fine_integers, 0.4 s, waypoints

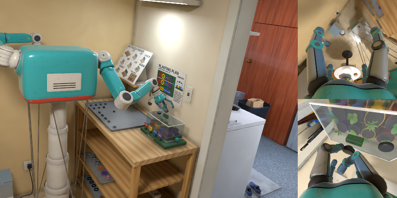R -214 -686 208, -41 -44 -80, 74 -67 -1, 28, tips 0 -20 123, -17 0 79, 0 22 127, -51 0 123. L 415 51 366, 0 0 -100, 0 -100 0, 126, tips 0 73 123, 73 0 123, 0 -73 123, -73 0 123. Base. Camera -1593 418 872, 78 -54 -32, -53 -84 12
-21365,-68582,20760,25243,11177,-8509,2786,0,-1974,12254,-1736,0,7945,0,2152,12733,-5110,0,12307,41458,5090,36563,31403,9,-48,12610,0,7273,12312,7281,0,12308,0,-7279,12308,-7280,0,12308,0,0,0

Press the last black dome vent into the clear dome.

-28480,-69154,18079,25874,10307,-8772,1405,0,-1655,12131,-1763,0,7863,0,1536,12516,-5051,0,12325,41507,5084,36531,31411,15,-11,12610,0,7274,12311,7281,0,12307,0,-7281,12307,-7281,0,12308,-44,-3,-1
